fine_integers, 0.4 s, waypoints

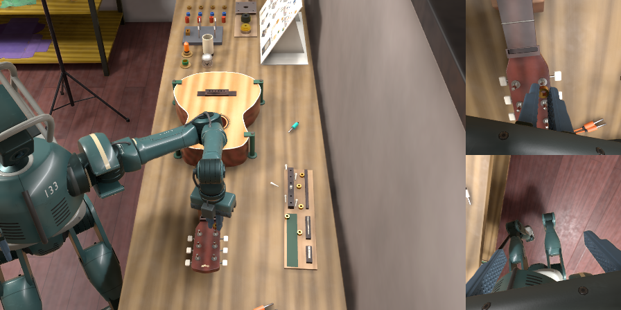R 324 -140 1132, 0 0 -100, 0 -100 0, 110. L 327 422 932, 0 1 -100, 75 66 1, 14. Base. Camera 1218 14 2132, -64 34 -69, 48 88 -2
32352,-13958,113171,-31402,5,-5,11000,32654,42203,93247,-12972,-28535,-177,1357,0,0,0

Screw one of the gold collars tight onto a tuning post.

32363,-13962,113170,-31399,6,-8,11000,32633,42191,92846,-12961,-28521,-106,806,-4,0,-1
